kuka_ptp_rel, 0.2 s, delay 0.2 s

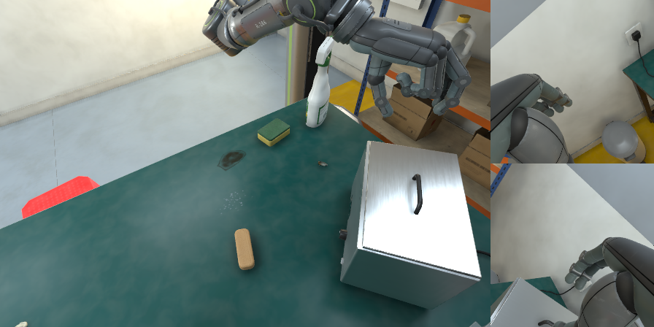R joints 31 56 88 81 -66 -32, 728 -476 329, 34 13 -93, 71 61 34, 56, tips 18 19 148, 28 92 149, 8 93 149, -12 48 78, -25 47 71. L joints 67 -11 88 -13 -115 19, 732 -24 416, 0 0 -100, -100 0 0, 114, tips 18 13 147, 25 -124 148, 5 -124 149, -15 -125 145, -33 -123 122. Torso joints 764. Camera 935 -879 629, -61 26 -75, 48 87 -9

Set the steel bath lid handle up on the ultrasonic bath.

END
